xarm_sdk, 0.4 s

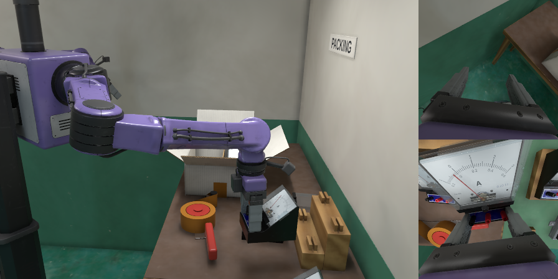R 218 -661 146, 2 -2 -100, -68 -74 0, 73. L 509 289 281, 60 -13 -79, -21 -98 0, 82. Base. Camera -420 -1055 601, 73 60 -32, 64 -77 1
right.set_servo_cartesian([218.1, -661.3, 145.8, 179.8, -1.9, -42.6])
right.set_gripper_position(656)
left.set_servo_cartesian([509.1, 288.7, 281.1, -180.0, -38.1, -12.1])
left.set_gripper_position(738)
base.move(0.0, 0.0, 0.0)

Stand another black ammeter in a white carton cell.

right.set_servo_cartesian([276.2, -590.0, 221.2, 179.5, -1.6, -30.0])
right.set_gripper_position(566)
left.set_servo_cartesian([509.6, 288.9, 280.8, -180.0, -38.1, -12.1])
base.move(0.1, 0.0, 0.0)
